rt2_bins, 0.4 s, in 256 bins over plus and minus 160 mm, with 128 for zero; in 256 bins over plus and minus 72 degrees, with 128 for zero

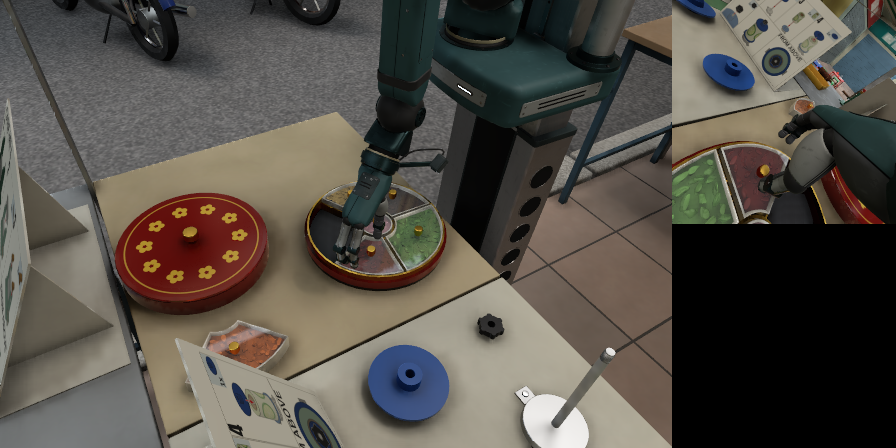R 402 209 78, 0 4 -100, 90 44 1, 66, tips 15 6 125, 24 86 126, 7 87 126. Base. Camera 700 705 701, -31 -64 -70, -90 44 1

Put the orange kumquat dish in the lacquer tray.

0 210 145 136 135 148 96 47 128 128 128 128 128 128 128 130 128 128 128 128
